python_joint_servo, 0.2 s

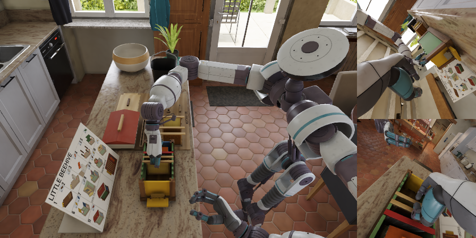R joints 105 31 -89 93 101 -56 -21, 701 66 1096, -2 -1 -100, 18 98 -1, 2, tips 24 41 133, 27 72 136, 9 54 80. L joints 69 94 -85 126 -122 -42 96, 575 342 1153, 96 -13 24, 15 99 -7, 26, tips 21 -35 153, 29 -81 154, 6 -81 155. Torso joints 520. Base. Camera 712 767 1986, -12 -74 -66, -99 14 2
right.servo_j([1.839, 0.535, -1.551, 1.629, 1.769, -0.982, -0.363])
right.gripper.move(0.002)
right.move_thumb(0.024, 0.041, 0.133)
right.move_index(0.027, 0.072, 0.136)
right.move_middle(0.009, 0.054, 0.080)
left.servo_j([1.205, 1.636, -1.488, 2.197, -2.121, -0.736, 1.673])
left.gripper.move(0.026)
left.move_thumb(0.021, -0.035, 0.153)
left.move_index(0.029, -0.081, 0.154)
left.move_middle(0.006, -0.081, 0.155)
torso.move(0.520)
base.move(0.000, 0.000, 0.000)

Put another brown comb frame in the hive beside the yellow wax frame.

right.servo_j([1.852, 0.535, -1.556, 1.629, 1.781, -0.983, -0.362])
right.gripper.move(0.008)
right.move_thumb(0.024, 0.037, 0.133)
right.move_index(0.027, 0.079, 0.136)
right.move_middle(0.009, 0.054, 0.088)
left.servo_j([1.204, 1.635, -1.489, 2.196, -2.122, -0.736, 1.673])
left.move_thumb(0.021, -0.034, 0.154)
left.move_index(0.029, -0.080, 0.154)
